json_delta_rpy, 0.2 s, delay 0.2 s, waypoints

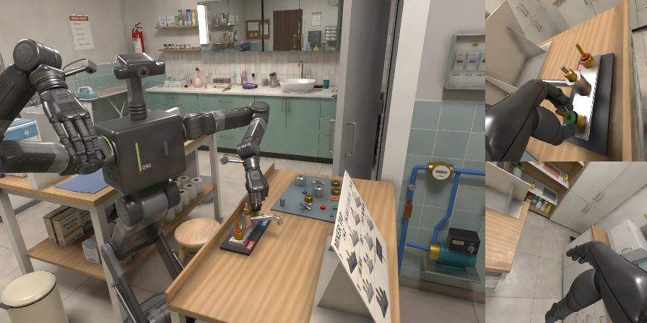R 368 -342 465, 0 0 -100, 100 0 0, 96, tips 15 -12 123, 21 106 124, 4 106 125, -13 107 122, -28 104 102. L 369 213 77, 3 -3 -100, -85 52 -4, 22, tips 15 -28 125, 24 -65 126, 6 -66 125, -10 -43 56, -22 -42 51. Base. Camera 1116 -592 703, -65 66 -37, 72 69 -4

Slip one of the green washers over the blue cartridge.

{"right": {"position": {"x": 0.2, "y": 0.5, "z": 0.2}}, "left": {"position": {"x": 0.0, "y": 0.0, "z": 10.0}, "rotation": {"roll": -0.2, "pitch": -0.5, "yaw": 0.0}, "grip": 0.37, "thumb": {"thumb_x": -0.1, "thumb_y": 8.7, "thumb_z": 0.0}, "index": {"index_x": 0.0, "index_y": -9.6, "index_z": -0.1}, "middle": {"middle_x": 0.0, "middle_y": -8.7, "middle_z": 0.0}, "ring": {"ring_x": 0.0, "ring_y": 0.0, "ring_z": 3.0}, "little": {"little_x": 0.0, "little_y": 1.0, "little_z": 3.0}}, "base": {"forward": 0.1, "left": -0.3, "turn_left": 0.0}}
